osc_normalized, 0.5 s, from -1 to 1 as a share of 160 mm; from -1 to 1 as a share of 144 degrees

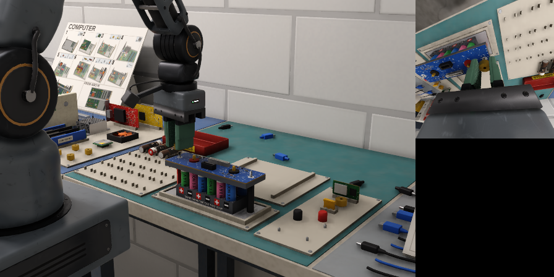R 446 16 912, -1 0 -100, 22 98 0, 19. Base. Camera -319 -603 1213, 78 56 -29, 58 -81 -1

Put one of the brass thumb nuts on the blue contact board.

[-0.003, 0.005, -0.044, -0.002, -0.002, 0.002, 0.99, 0.000, 0.000, 0.000]
